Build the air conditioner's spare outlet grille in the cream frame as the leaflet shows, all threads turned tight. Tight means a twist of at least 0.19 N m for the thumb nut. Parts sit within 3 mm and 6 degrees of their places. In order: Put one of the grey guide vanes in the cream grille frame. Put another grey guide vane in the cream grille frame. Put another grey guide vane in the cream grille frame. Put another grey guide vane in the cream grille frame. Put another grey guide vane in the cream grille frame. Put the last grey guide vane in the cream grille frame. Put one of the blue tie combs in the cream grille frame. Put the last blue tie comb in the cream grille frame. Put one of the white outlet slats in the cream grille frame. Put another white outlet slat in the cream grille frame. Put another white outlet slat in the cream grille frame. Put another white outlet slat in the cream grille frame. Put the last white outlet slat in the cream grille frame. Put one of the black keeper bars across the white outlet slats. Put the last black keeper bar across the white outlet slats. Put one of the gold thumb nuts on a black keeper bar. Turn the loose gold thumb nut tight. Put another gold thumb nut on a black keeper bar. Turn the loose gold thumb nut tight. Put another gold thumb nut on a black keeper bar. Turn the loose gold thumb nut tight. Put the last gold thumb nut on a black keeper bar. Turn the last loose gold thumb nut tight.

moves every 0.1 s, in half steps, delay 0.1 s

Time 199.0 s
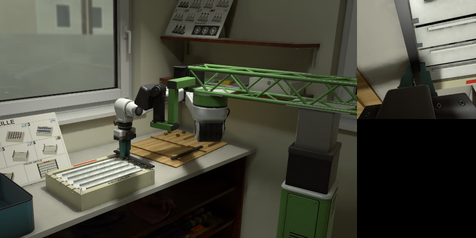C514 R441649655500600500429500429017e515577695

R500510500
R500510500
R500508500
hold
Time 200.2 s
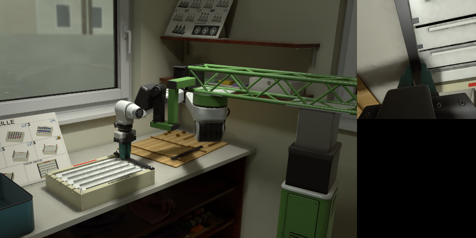C514 R441651655500600500429499429025e516579696

hold
hold
hold
R502480501
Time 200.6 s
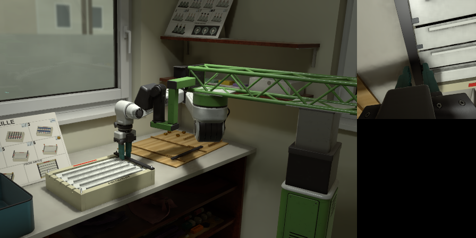C514 R441651655499600500429499429027e516579696

R506460505500504500500
R524454519503514500500e534464496
R542460534501524498500e560464499
R560474547500532500500e581476501
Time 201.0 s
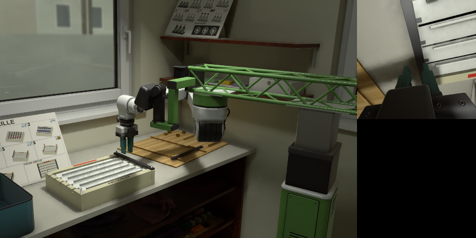C514 R444644657499600501425500434027e519575695

R567490553500536500500e587488500
R572502554500538500500e594494498
R573508556498540499500e590496492
R574510558498540499500
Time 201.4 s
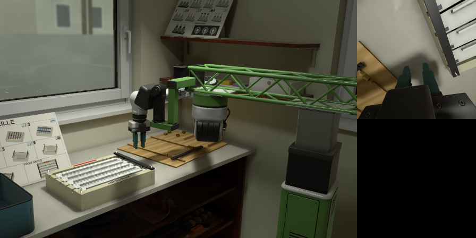C514 R458642668499600500410500456027e537571695

R574510558500540500500
R575512557501540498500
R575514557501540498500e584502477
R575514557500538500500e578500472
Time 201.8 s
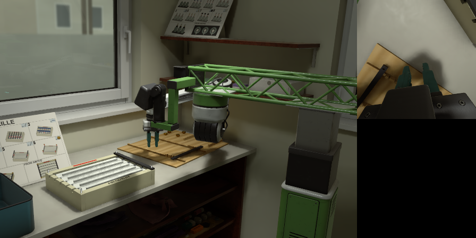C514 R474645681500600500401500485027e556572693

R575514557500538500500e575502470
R575516557500540500500e570506469
R575516557500540500500e563506468
R574516558501540498500
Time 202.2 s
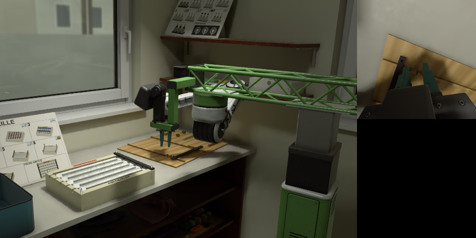C514 R490648693500600500401500514027e572573686

R572516557501538498500
R573518556500538500500
R573520556500540500500e546510470
R569522552501538498500e536504475
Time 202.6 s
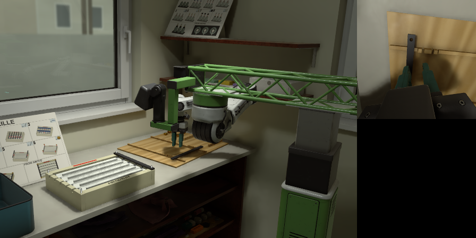C514 R503651704500600500407500538027e584576680

R562522547501534498500
R545520536500526500500
R530516524500518500500
R516508512
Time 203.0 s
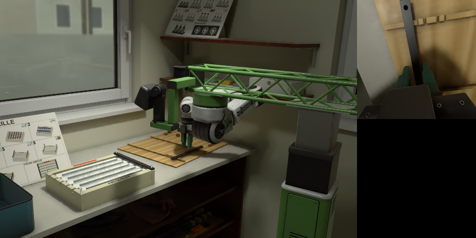C514 R517657714500600500420500561027e591578676

hold
hold
hold
hold
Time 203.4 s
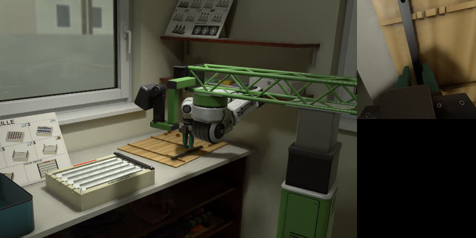C514 R518657715500600500422500562027e592579675

R498516499
R500532500
R500538500
R500530500
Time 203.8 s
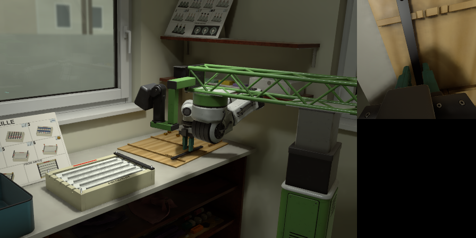C514 R518662715500600500422500562027e592581676

R500518500
hold
hold
R500498500500500500473
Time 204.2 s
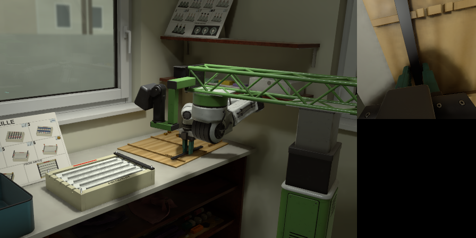C514 R518665715500600500422500562027e592584677

hold
hold
hold
hold
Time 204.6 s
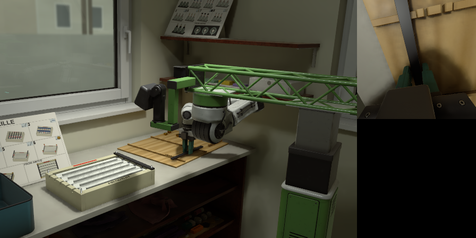C514 R518665715500600500422500562021e592584677

hold
hold
hold
R498480499e496482499
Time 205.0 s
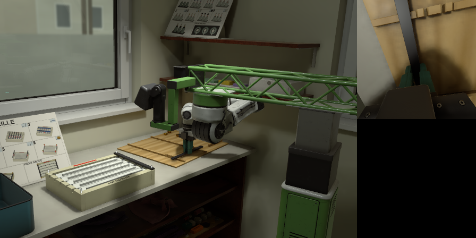C514 R518665715500600500422500562017e592584677

R494460495500498500500e495468496
R476444479500492500500e487462500
R454440461500484500500e481462505
R435446443500478500500e469464514
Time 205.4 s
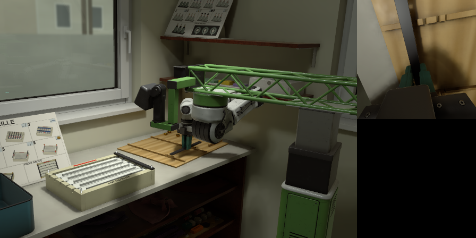C514 R514656712500600500419500559017e591579676

R426458436500474500500e460472522
R419468431500472500500e452480528
R419476428497472500500e444484532
R419480425497474500500e438484533
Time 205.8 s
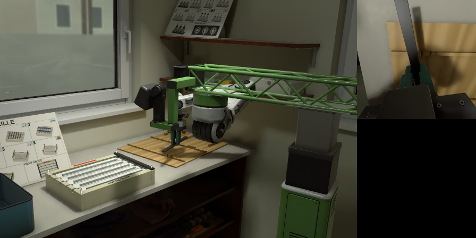C514 R499648699500600501409500543017e583572680

R419484425500474500500e430486534
R419486425500474500500e424490534
R420488424499474502500e418492532
R421488422499474502500e412494530
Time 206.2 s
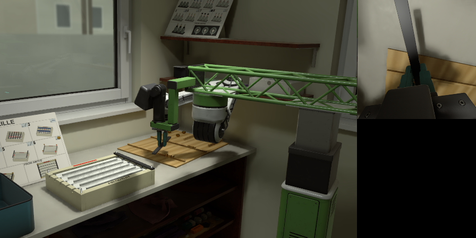C514 R482645683501600500403501524017e568569687

R421490422500474500500e405492527
R420490424500474500500e399492522
R421492422499474502500e394494515
R421492422499476502500e392502511
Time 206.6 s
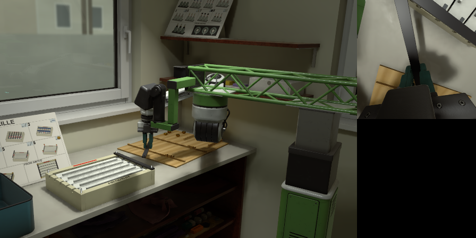C514 R465643666501600501400501505017e547567693

R421494422500476500500e385532513
R421494422500474500500e384536508
R423494421499474502500e385518493
R423494421499476502500e385506480
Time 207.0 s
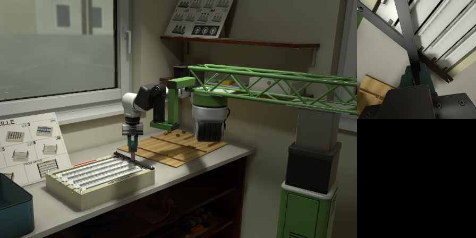C514 R450642652501600500401501489017e523572695

R423496421500476500500e387502472
R423496421500476500500e391500464
R424494419499476502500e395502458
R424496419499476502500e399508453
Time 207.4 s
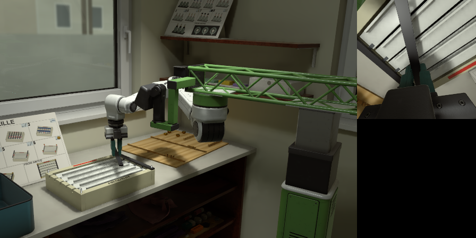C514 R432641633501600500405501470017e499572689

R424496419500474503500e401510447
R425498418502476501500e405508440
R428498417500476500500e410508434
R428500417499476502500e417514431
